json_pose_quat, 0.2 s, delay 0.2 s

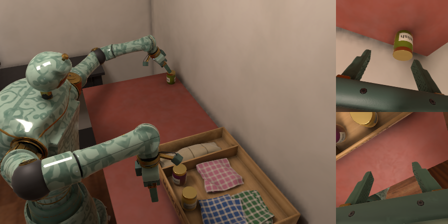R 548 -282 184, 7 -1 -100, 14 -99 2, 74. L 539 622 133, 44 27 -85, -53 85 -1, 78. Base. Camera 622 -842 906, -4 80 -60, 100 4 -1
{"right": {"position": [0.548, -0.282, 0.184], "rotation": [0.010, 0.997, 0.069, 0.036], "gripper": 0.074}, "left": {"position": [0.539, 0.622, 0.133], "rotation": [0.260, -0.267, 0.925, 0.072], "gripper": 0.078}, "base": [0.000, 0.000, 0.000]}

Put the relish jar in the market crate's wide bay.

{"left": {"position": [0.535, 0.658, 0.115], "rotation": [0.260, -0.294, 0.916, 0.082]}}
